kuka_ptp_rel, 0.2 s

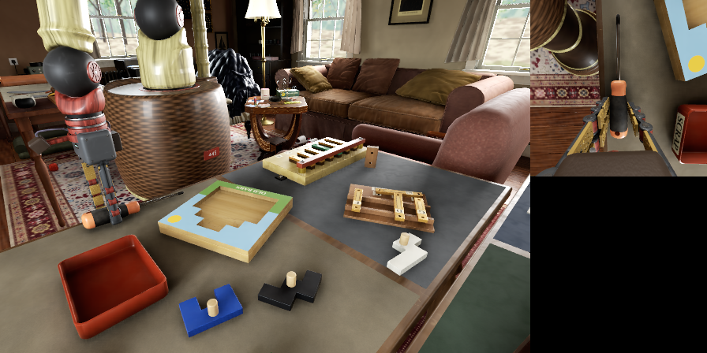R joints 56 17 43 108 0 11 -138, 264 -343 23, 0 -1 -100, 99 -13 1, 36. Torso joints 253. Camera 850 -544 348, -57 70 -43, 78 63 -1

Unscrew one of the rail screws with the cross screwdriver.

GRIP(30.1)
